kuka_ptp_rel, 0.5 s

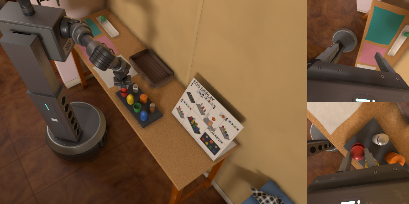R joints 68 142 -130 131 -28 -8 43, -6 -524 102, 20 7 -98, 33 -94 0, 38. L joints 136 13 -118 126 -51 28 -114, 400 105 350, 0 0 -100, 72 -70 0, 110. Torso joints 815. Camera -1042 -934 1486, 57 11 -82, 21 -98 1

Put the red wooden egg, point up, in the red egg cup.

R: PTP_REL {A1 -1.20, A2 -3.15, A3 -3.67, A4 -1.19, A5 5.25, A6 -0.81, A7 -0.45}
R: GRIP(36.2)
